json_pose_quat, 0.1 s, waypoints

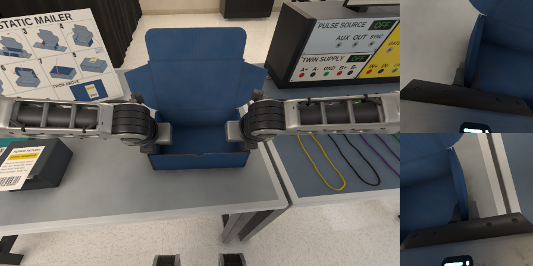R 439 -125 24, 47 1 -88, 2 -100 -1, 10. L 433 121 23, 47 1 -88, 2 -100 0, 10. Base. Head -1 50. Camera 116 -1 433, 65 -1 -76, -2 -100 0
{"right": {"position": [0.439, -0.125, 0.024], "rotation": [0.005, -0.970, -0.009, -0.245], "gripper": 0.010}, "left": {"position": [0.433, 0.121, 0.023], "rotation": [0.002, -0.970, -0.012, -0.243], "gripper": 0.010}, "base": [0.000, 0.000, 0.000], "head": [-0.017, 0.869]}

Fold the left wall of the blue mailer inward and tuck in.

{"right": {"position": [0.439, -0.125, 0.026], "rotation": [0.004, -0.968, -0.011, -0.249], "gripper": 0.030}, "left": {"position": [0.433, 0.121, 0.025], "rotation": [0.001, -0.968, -0.011, -0.252], "gripper": 0.030}, "head": [-0.030, 0.859]}
